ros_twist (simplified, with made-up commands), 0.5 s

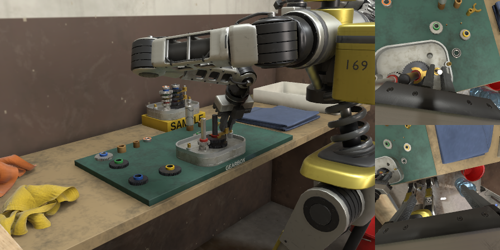R 280 -270 1139, 0 0 -100, 0 -100 0, 110. L 350 9 896, 46 -19 -86, -39 -92 0, 16. Base. Camera -356 856 1228, 69 -66 -28, -70 -72 -3

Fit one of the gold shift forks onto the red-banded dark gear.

right_twist: {linear: {x: 0.000, y: 0.000, z: 0.000}, angular: {x: 0.00, y: 0.00, z: 0.00}}
right_gripper: {position: 0.110}
left_twist: {linear: {x: 0.000, y: 0.000, z: 0.000}, angular: {x: 0.00, y: 0.00, z: 0.00}}
left_gripper: {position: 0.026}
cmd_vel: {linear: {x: 0.000, y: 0.000}, angular: {z: 0.000}}
